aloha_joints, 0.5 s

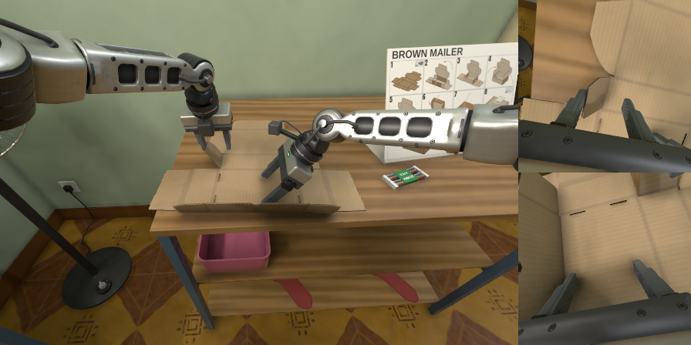R joints 89 28 -108 80 -57 46 -55, 508 -21 18, 0 59 -81, 100 0 0, 85. L joints 103 12 -124 56 -67 61 38, 622 115 63, 23 -5 -97, 0 -100 5, 56. Torso joints 330. Base. Head 0 42. Camera 121 0 411, 74 0 -67, 0 -100 0
[1.797, 0.218, -2.163, 0.972, -1.165, 1.063, 0.656, 0.51, 1.555, 0.489, -1.882, 1.388, -0.987, 0.811, -0.963, 0.77, 0.330, 0.000, 0.000, 0.000, -0.002, 0.733]

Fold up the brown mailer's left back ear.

[1.738, 0.206, -2.083, 0.971, -1.124, 0.957, 0.675, 0.38, 1.538, 0.476, -1.897, 1.373, -1.002, 0.801, -0.968, 0.77, 0.330, 0.000, 0.000, 0.001, -0.002, 0.733]
